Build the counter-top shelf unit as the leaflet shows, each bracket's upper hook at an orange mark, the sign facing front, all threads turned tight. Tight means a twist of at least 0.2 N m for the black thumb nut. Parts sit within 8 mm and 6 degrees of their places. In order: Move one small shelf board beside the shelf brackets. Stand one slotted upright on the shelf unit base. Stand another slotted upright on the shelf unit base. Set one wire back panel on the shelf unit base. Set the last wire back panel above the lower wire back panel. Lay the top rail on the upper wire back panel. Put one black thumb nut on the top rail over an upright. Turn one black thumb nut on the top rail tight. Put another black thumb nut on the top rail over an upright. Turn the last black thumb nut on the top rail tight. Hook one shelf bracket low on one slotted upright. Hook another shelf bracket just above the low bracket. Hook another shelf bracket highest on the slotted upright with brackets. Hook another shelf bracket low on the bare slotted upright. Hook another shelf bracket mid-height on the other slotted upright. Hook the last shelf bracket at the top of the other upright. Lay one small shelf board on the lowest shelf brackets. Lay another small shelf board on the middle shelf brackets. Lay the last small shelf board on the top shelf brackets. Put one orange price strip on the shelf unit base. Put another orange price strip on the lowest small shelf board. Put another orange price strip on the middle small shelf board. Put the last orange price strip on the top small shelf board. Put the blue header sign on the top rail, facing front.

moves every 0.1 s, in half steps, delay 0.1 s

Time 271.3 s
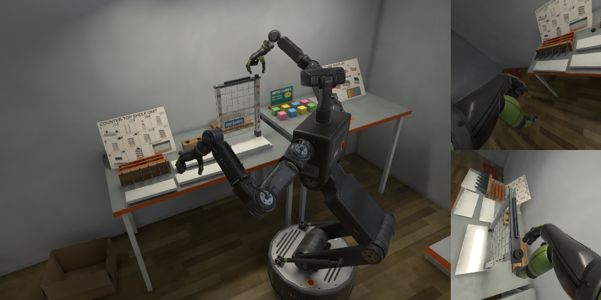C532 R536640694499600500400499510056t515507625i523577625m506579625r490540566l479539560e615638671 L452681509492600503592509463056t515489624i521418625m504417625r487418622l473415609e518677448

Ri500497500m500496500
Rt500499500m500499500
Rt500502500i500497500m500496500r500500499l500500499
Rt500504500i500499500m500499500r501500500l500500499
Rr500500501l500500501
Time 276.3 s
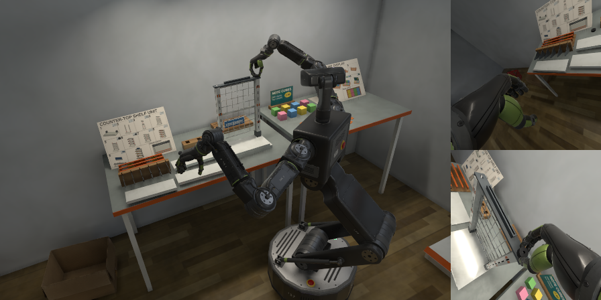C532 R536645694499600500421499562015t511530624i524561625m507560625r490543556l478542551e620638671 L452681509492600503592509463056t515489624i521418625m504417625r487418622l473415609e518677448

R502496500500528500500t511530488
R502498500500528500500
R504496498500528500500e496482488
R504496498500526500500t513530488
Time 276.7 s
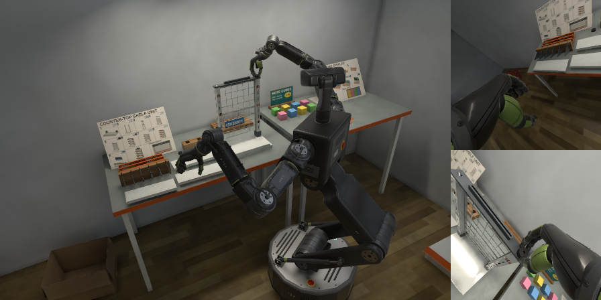C532 R536645694499600500436499576015t511530624i525560625m507560625r490543556l478542551e619635669 L452681509492600502592509463056t515489624i521418625m504417625r487418622l473415609e518677448

R502496500502520500500
R502496500502514498500t514530487
R502496500500510500500
R502496500500510500500
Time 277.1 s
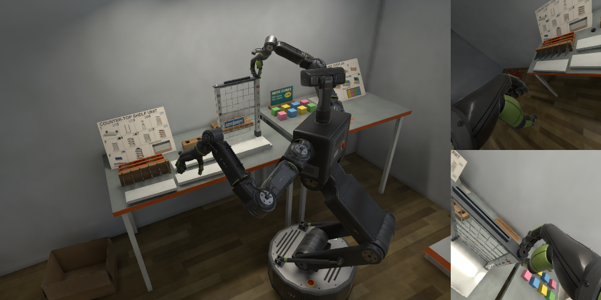C532 R536645694499600501444499583015t511531624i525560625m507561625r490543556l478542551e618634668 L452681509492600503592509463056t515489624i521418625m504417625r487418622l473415609e518677448

R502496500500510500500t515530487i496485494m498485492
R502496500500512500500
R502496500500512500500t516530487
R502496500500510500500
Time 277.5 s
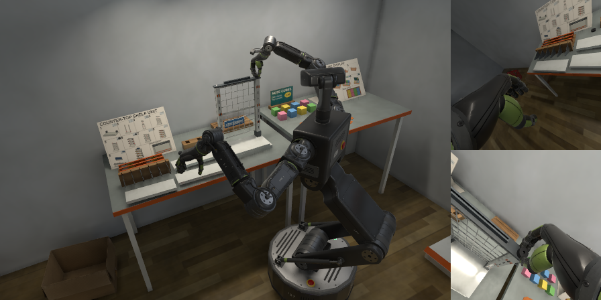C532 R536645694499600501451499587015t511531624i524561625m506560625r490543556l478542551e617633668 L452681509492600503592509463056t515489624i521418625m504417625r487418622l473415609e518677448

R502496500500510500500
R502496500500510500500t517531486m499485493
R502496500500512500500
R502496500500510500500
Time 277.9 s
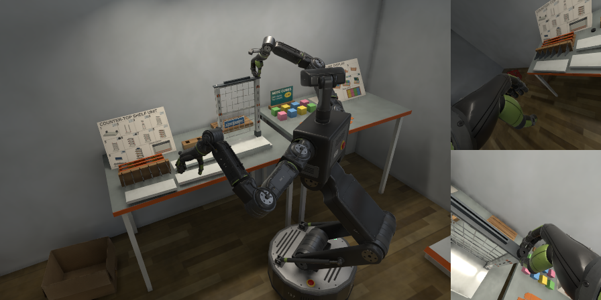C532 R536645694499600501456499590015t512531624i524561625m505560625r490543556l478542551e616632667 L452681509492600502592509463056t515489624i521418625m504417625r487418622l473415609e518677448

R502496498500506500500
hold
Rt518531486m500486493
R502496500
Rt513522492i498488496m500490496
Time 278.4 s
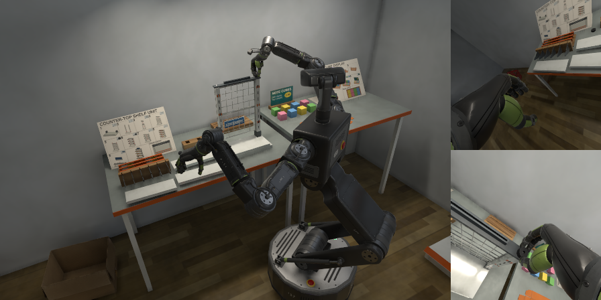C532 R537645694500600501458499591015t512531624i524561625m506560625r490543556l478542551e616632667 L452681509492600502592509463056t515489624i521418625m504417625r487418622l473415609e518677448

Rt504507499i499496499m500497499
Rt499499500i500501500m499501500
Rt500497500i499503500m499503500
Rt501495500i500506500m499506500
R502498500500502500500t503487500i500515500m500515500r500499502l500499501
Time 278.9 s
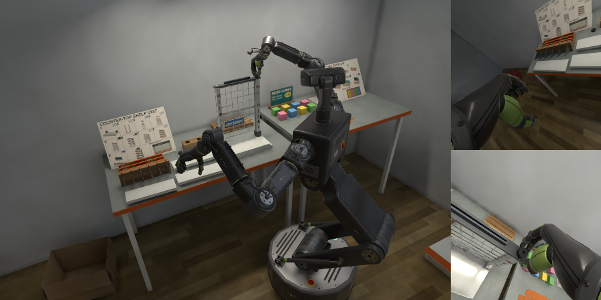C532 R536644694499600501458499591020t511527624i524563625m505562625r490543556l478542551e615632667 L452681509492600503592509463056t515489624i521418625m504417625r487418622l473415609e518677448

Rt504488500i500511500m501512500r500498506l500498505
Rt503493500r500498504l500498504
Rt501500500r500498507l501499506
Rt500502500
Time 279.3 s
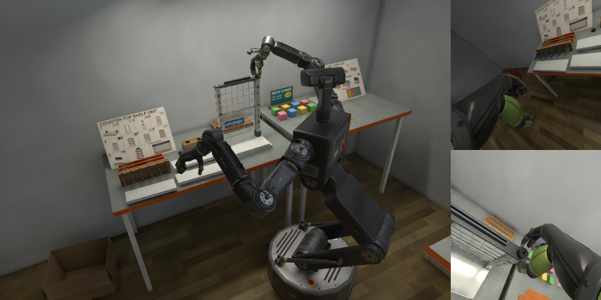C532 R536644694499600501459499591044t515516624i524575625m506575625r490541560l478540555e615632667 L452681509492600503592509463056t515489624i521418625m504417625r487418622l473415609e518677448

R504496500r500500505l501500504
R504478500r500500502
R512460504
R540464511
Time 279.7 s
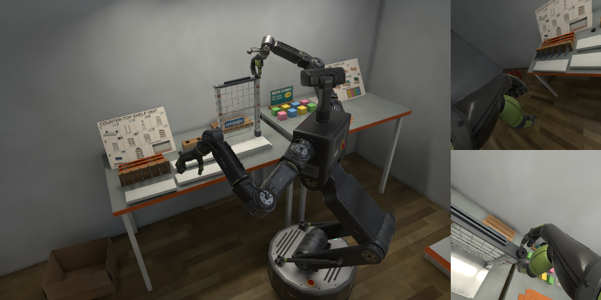C532 R537640694500600501459499591042t515518624i524575625m506575625r490540566l479539559e614630665 L452681509492600503592509463056t515489624i521418625m504417625r487418622l473415609e518677448

R569482520
R593510525502500502500
R601536525e599538527
R601550521502500500500e601546523
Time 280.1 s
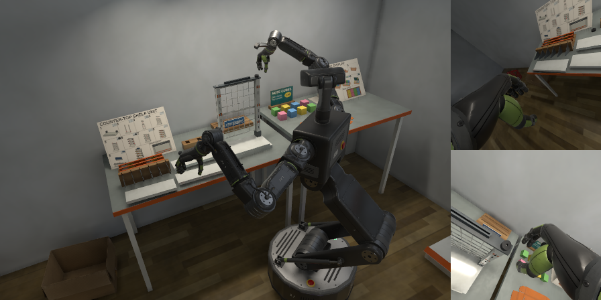C532 R552640698499600502459498591042t515518624i524575625m506575625r490540566l479539559e630635670 L452681509492600503592509463056t515489624i521418625m504417625r487418622l473415609e518677448

R596554515502500500500e595556519
R594558513e592564513
R594558515502502500500
R594558515
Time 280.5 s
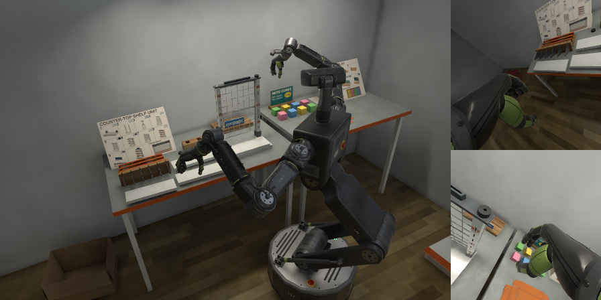C532 R573653702498600504460496591042t515518624i524575625m506575625r490540566l479539559e651649673 L452681509492600503592509463056t515489624i521418625m504417625r487418622l473415609e518677448

R594558515502500500500
R594560513
R592560513500500500500
R592558515502500500500
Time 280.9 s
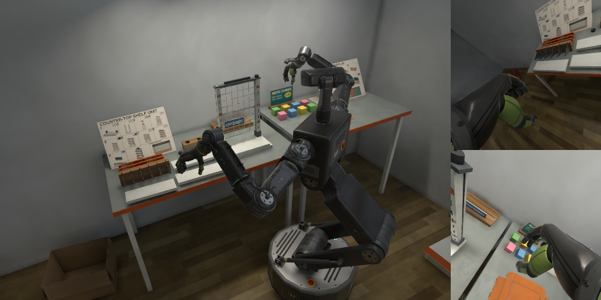C532 R593666705497600505460494591042t515518624i524575625m506575625r490540566l479539559e667666670 L452681509492600503592509463056t515489624i521418625m504417625r487418622l473415609e518677448

R592558515
R592560515
R592560513502500500500e543586457
R590558513
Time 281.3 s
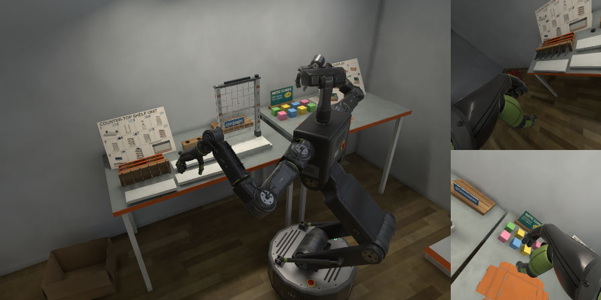C532 R613679709497600507460492591042t515518624i524575625m506575625r490540566l479539559e680685662 L452681509492600503592509463056t515489624i521418625m504417625r487418622l473415609e518677448

R584554513502502500500
R568544512
R546530508
R522514505
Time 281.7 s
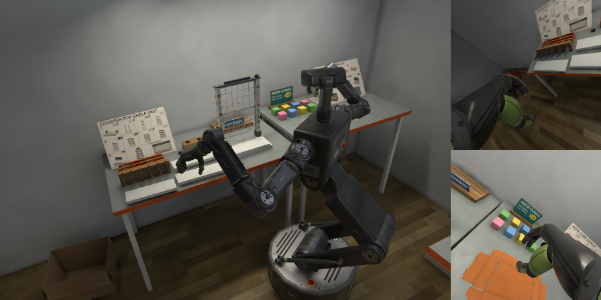C532 R630689711496600508461491592042t515518624i524575625m506575625r490540566l479539559e685697653 L453681509492600503592509463056t515489624i521418625m504417625r487418622l473415609e518677448

hold
hold
R498498500500500500500
hold
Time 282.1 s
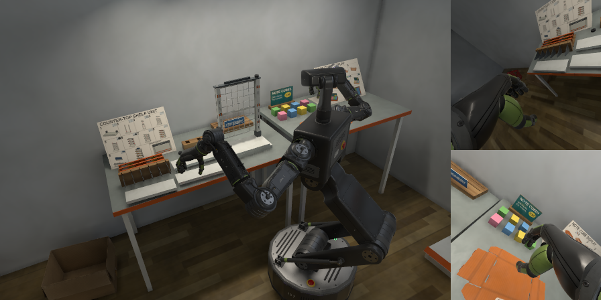C532 R632691712497600508461491592042t515518624i524575625m506575625r490540566l479539559e685698652 L452681509492600503592509463056t515489624i521418625m504417625r487418622l473415609e518677448

B500500499
R498500502 B500503494
B499508486
B498514476
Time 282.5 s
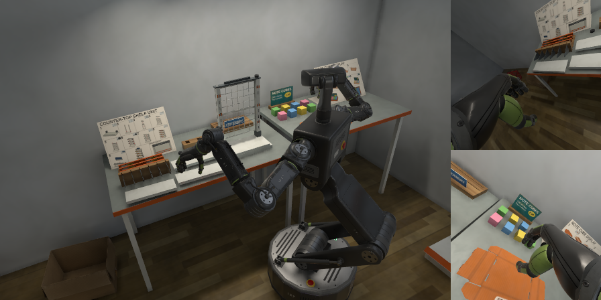C532 R634691710497600508463491592042t515518624i524575625m506575625r490540566l479539559e687698649 L451681511491600502592509461056t515489624i521418625m504417625r487418622l473415609e515677449

B497519466
B497524457
B497529449
B496533441
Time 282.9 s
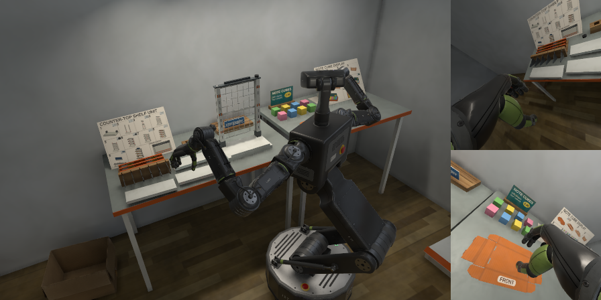C532 R651691694498600509477491597042t515518624i524575625m506575625r490540566l479539559e693698630 L440681523492600504585509448056t515489624i521418625m504417625r487418622l473415609e498677452

B496536435
B496539430
B496541425
B496543421
